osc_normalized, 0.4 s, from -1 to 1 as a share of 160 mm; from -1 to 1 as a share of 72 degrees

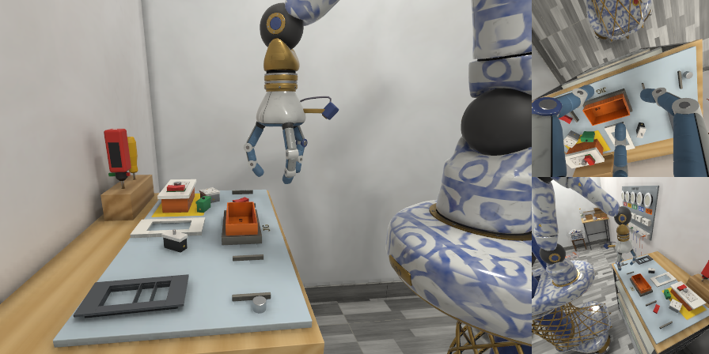R 403 -112 168, -2 0 -100, 78 63 -1, 71, tips 0 -50 147, 35 20 146, -35 20 146. Base. Camera 495 409 302, -12 -96 -27, -99 12 1

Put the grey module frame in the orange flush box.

[0.497, 0.349, -0.239, 0.000, 0.005, -0.259, -0.27, 0.000, 0.011, 0.000, 0.000, 0.000, 0.000, 0.000, 0.000, 0.000, 0.000, 0.000, 0.000]
